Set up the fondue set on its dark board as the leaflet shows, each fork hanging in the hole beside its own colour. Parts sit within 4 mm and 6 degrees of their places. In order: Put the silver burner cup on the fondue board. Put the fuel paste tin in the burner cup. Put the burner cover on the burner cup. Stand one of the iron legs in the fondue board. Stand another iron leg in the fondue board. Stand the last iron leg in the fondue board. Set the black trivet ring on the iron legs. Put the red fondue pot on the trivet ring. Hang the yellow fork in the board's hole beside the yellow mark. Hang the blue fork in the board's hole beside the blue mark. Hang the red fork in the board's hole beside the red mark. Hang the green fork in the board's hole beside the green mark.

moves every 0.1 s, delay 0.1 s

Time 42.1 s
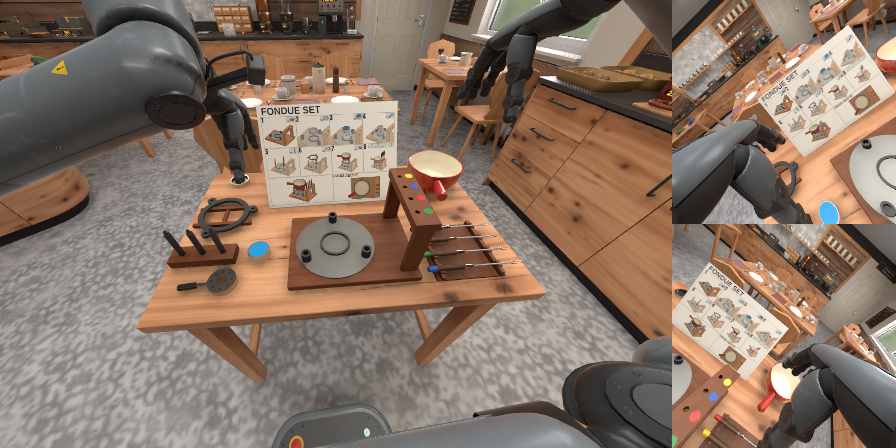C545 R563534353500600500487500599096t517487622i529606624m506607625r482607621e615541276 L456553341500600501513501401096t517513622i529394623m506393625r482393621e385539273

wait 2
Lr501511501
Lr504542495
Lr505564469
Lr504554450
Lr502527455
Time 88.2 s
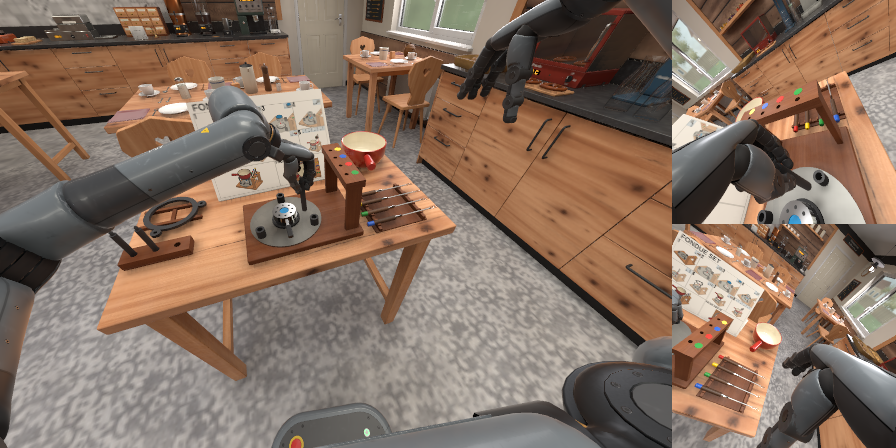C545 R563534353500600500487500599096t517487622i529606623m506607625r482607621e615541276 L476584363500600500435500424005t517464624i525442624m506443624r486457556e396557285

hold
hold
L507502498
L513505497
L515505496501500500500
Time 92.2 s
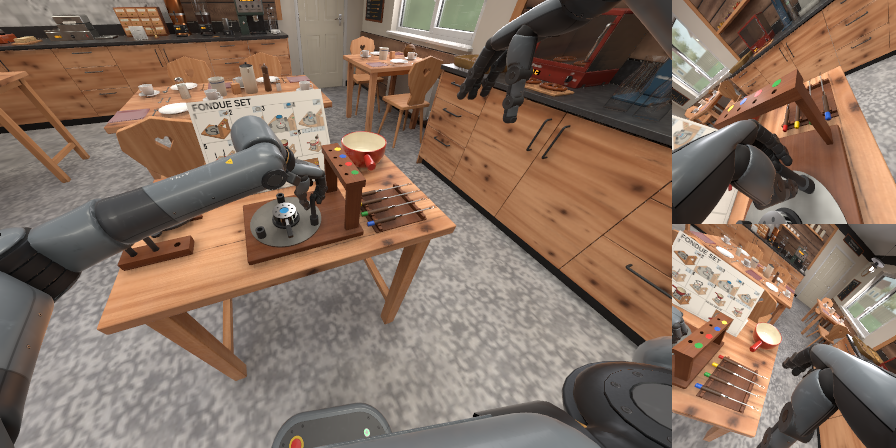C545 R563534353500600500487500599096t517487622i529606623m506607625r482607621e615541276 L482595362500600501435501424019t517471624i525436624m506435625r487460566e397562286

L498471499
L496460499
L485460497500499500500t500503500i500496500m500497500
L469471493500498500500
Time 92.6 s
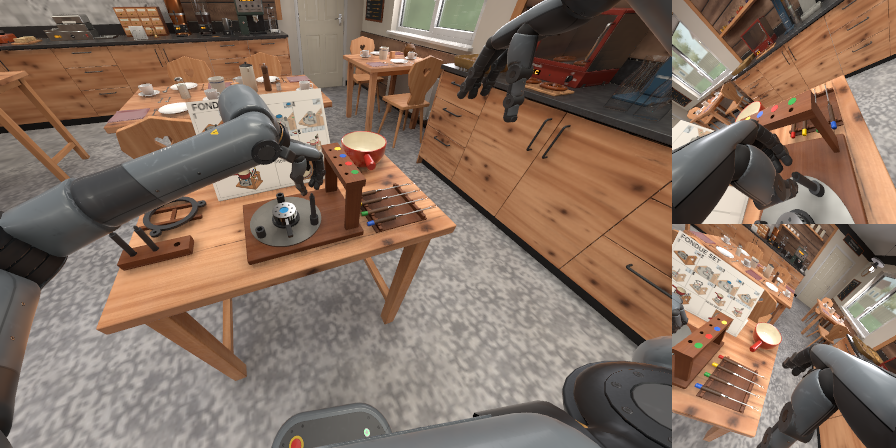C545 R563534353500600500487500599096t517487622i529606623m506607625r482607621e615541276 L481581361500600501435501424019t517471624i525436624m506435625r487460567e397556286

L457484490500497500500t500503500
L451495489499496500500
L450503489499496500500
L451506489499497500500e474496465
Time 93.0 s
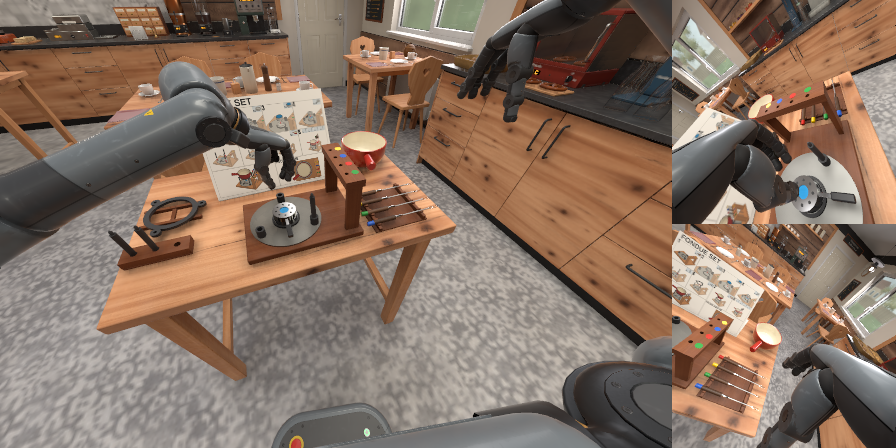C545 R563533353500600500486500599096t517487622i529606623m506607625r482607621e616541276 L462575357500600501439501421026t517474624i525432624m506432625r487460567e388553277

L451507489500497500500e477493464
L451507489500496500500e480493464
L451507489499496500500e484493466
L451507489499497501500e486491465
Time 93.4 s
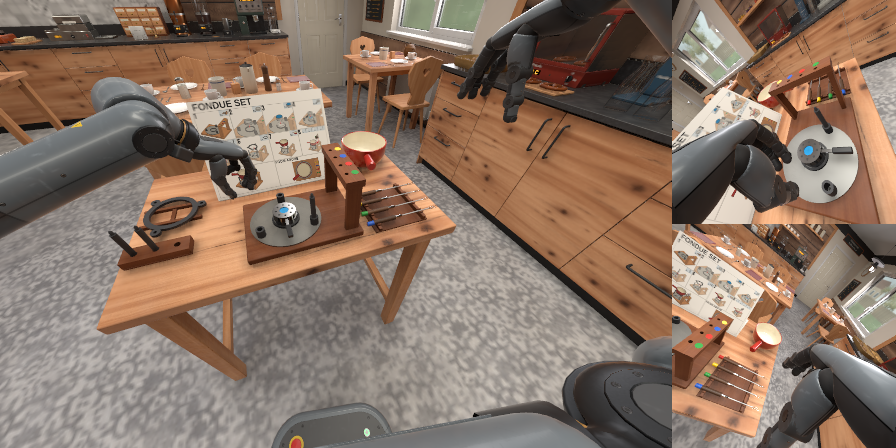C545 R563534353500600500486500599096t517487622i529606623m506607625r482607621e615541276 L440578352501600501443502418026t517474624i525432624m506432625r487460567e377551261

L451507489499497501500
L451507489499496500500
L452507489500496500500
L451507489500496501500
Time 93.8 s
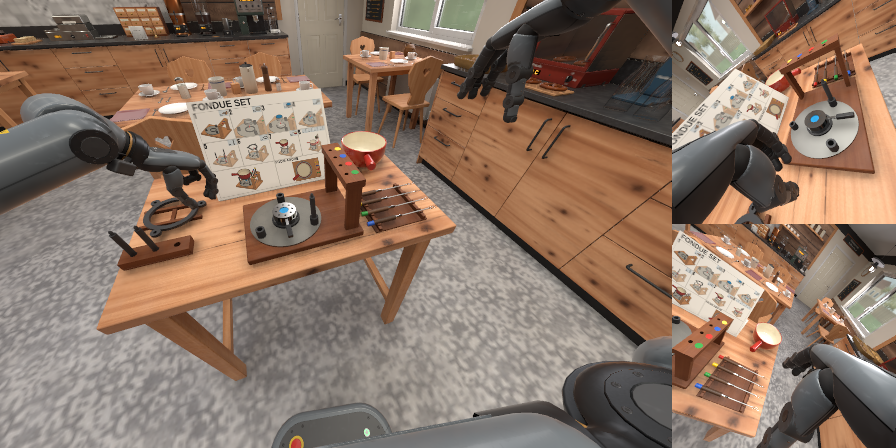C545 R563534353500600500486500599096t517487622i529606623m506607625r482607621e615541276 L418582347500600501448501415026t517474624i525432624m506432625r487460567e372546246

L451507489499496501500
L451507489499497500500
L452507490500497500500
L454507490500496500500
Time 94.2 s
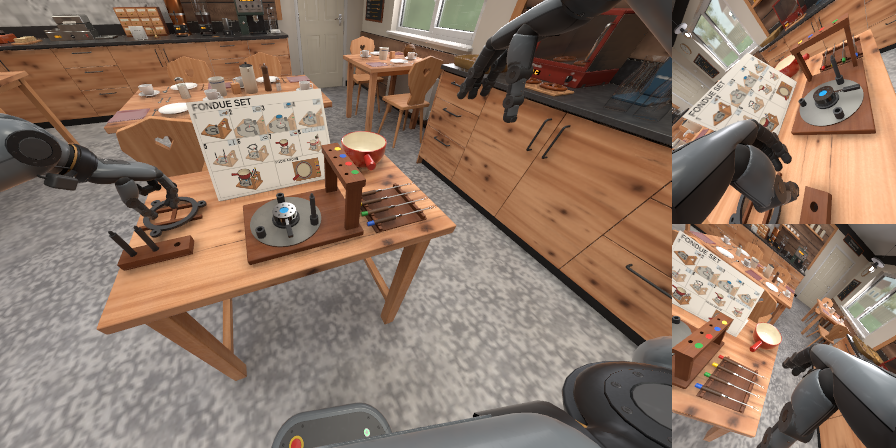C545 R563534353500600500486500599096t517487622i529606623m506607625r482607621e615541276 L397585342500600500452500412026t517474624i525432624m506432625r487460567e371540235

L462505491
L473503494500498500500
L484502496
L494501498
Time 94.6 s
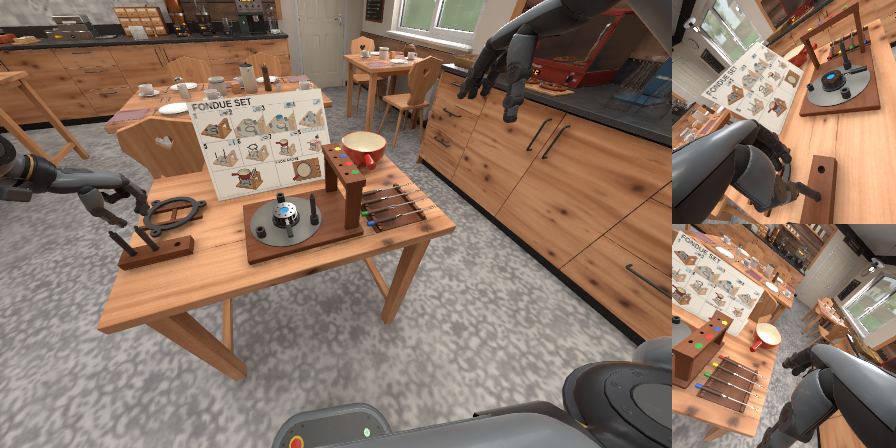C545 R563534353500600500487500599096t517487622i529606623m506607625r482607621e616541276 L382587339501600501456501410026t517474624i525432624m506432625r487460567e372537230

L499500500
hold
hold
L500500500
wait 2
L500509498
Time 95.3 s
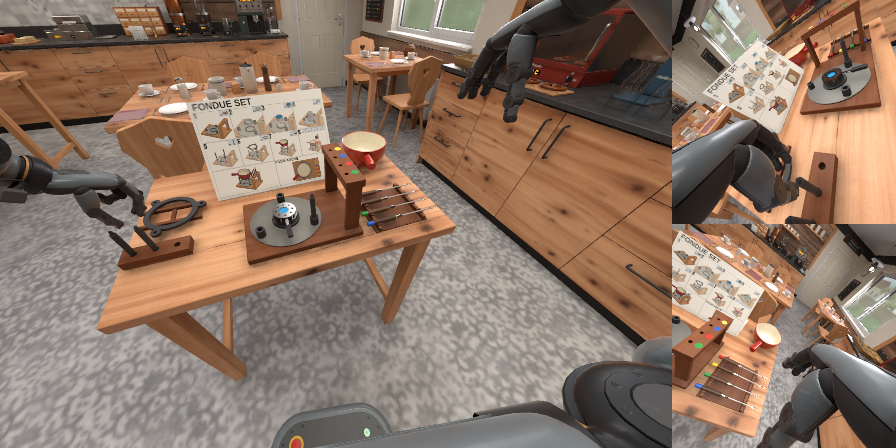C545 R563534353500600500487500599096t517487622i529606623m506607625r482607621e615541276 L381587339500600500456501410026t517474624i525432624m506432625r487460567e372537229

L501518496
L500522497499499500500
L500522499
L501521500500500500500
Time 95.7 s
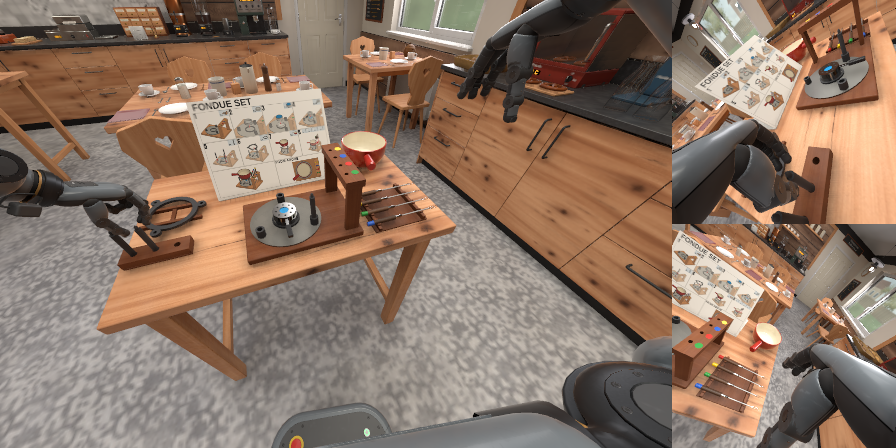C545 R563534353500600500487500599096t517487622i529606623m506607625r482607621e615541276 L381594338500600500457500410026t517474624i525432624m506432625r487460567e371537229

L500517500
L500509499
L500503499
hold
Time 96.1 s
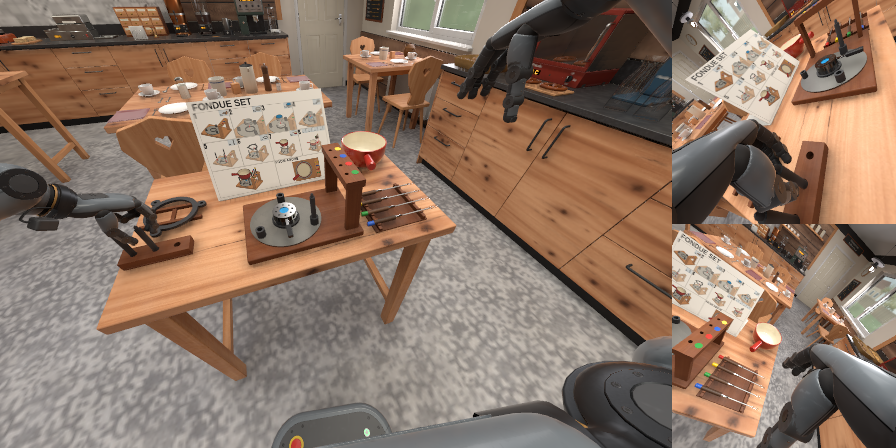C545 R563534353500600500487500599096t517487622i529606623m506607625r482607621e615541276 L381600338500600500456500410026t517474624i525432624m506432625r487460567e371539229

Lt500496500i500502500m500504500
Lt500493500i500504500m500506500
Li500504500
Lt500494500i500504500m500506500
Lt500495500i500505500m500506500
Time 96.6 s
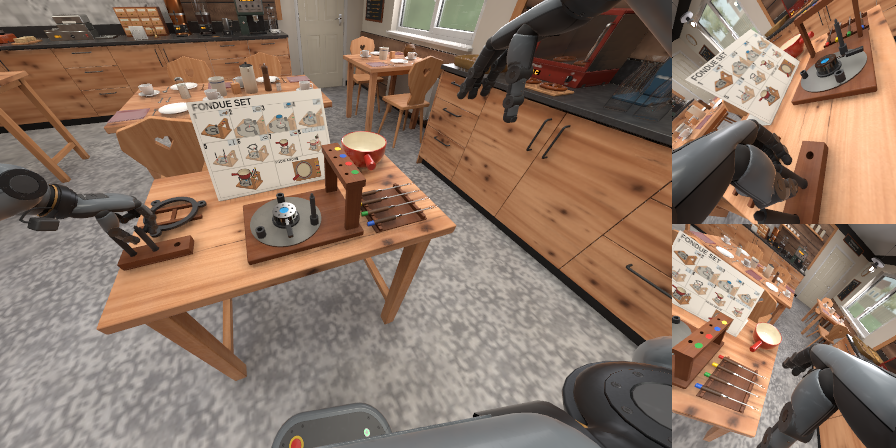C545 R563534353500600500487500599096t517487622i529606623m506607625r482607621e615541276 L381600338500600500456500410016t517469624i525435625m506437625r487460567e371539229

Lt500495500m500506500
Lt500495499i500505500m500506499
Lt500500499i500505500m500501499
Lt500497499i500501500m500502499
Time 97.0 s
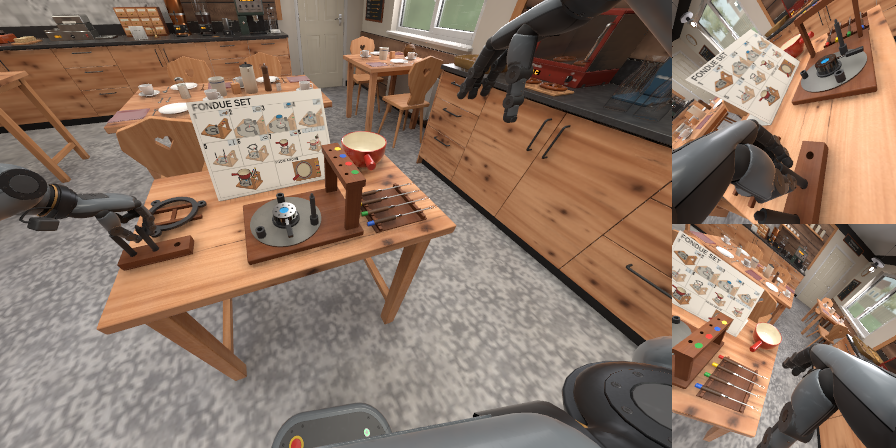C545 R563534353500600500487500599096t517487622i529606623m506607625r482607621e615541276 L381600338500600500456500410007t517465624i525439625m506443625r487460567e371539229

Lt500493498i500501499m500503498r500500499
Lt501487496i500502498m500505498r500500497
Lt501490497
Li500504499r500500497
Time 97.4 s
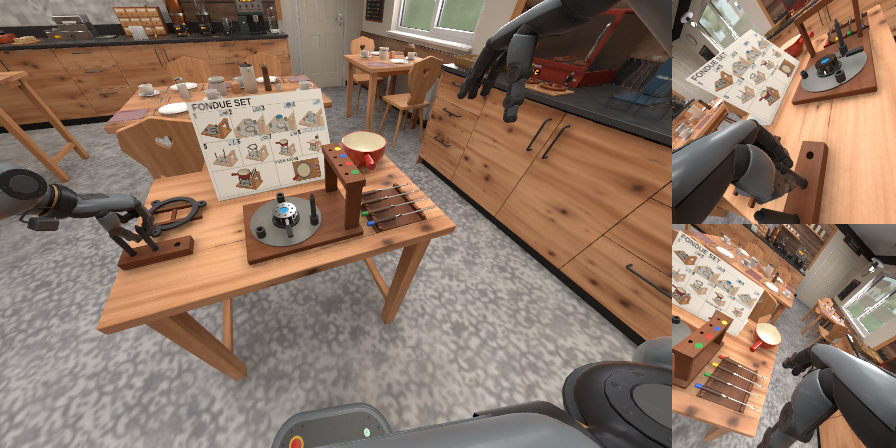C545 R563534353500600500487500599096t517487622i529606623m506607625r482607621e615541276 L381600338500600500456500410006t517464623i525440624m506443625r487460566e371539229

Lr500500497
Li500505499r500500497
Lr500500497
Lm500505498r500500497
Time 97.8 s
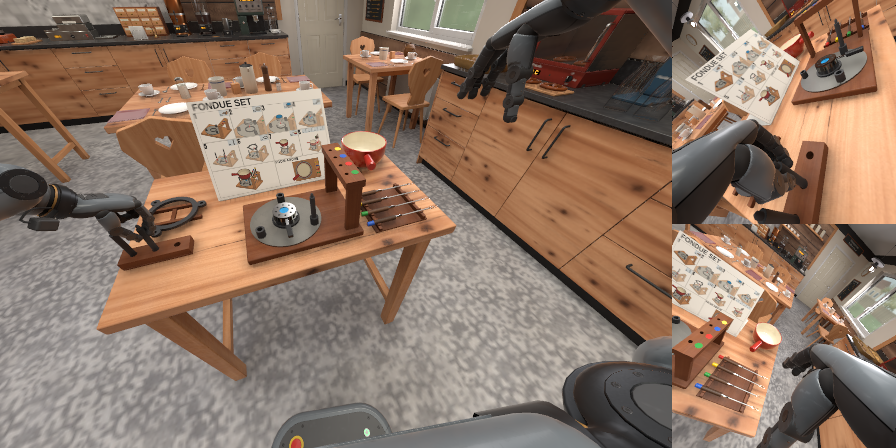C545 R563534353500600500487500599096t517487622i529606623m506607625r482607621e615541276 L381600338500600500456500410005t517463623i525440625m506444625r487460562e371539229

L500498500
L500487500r500499497
L502475502
L513471510500503500500e500500508
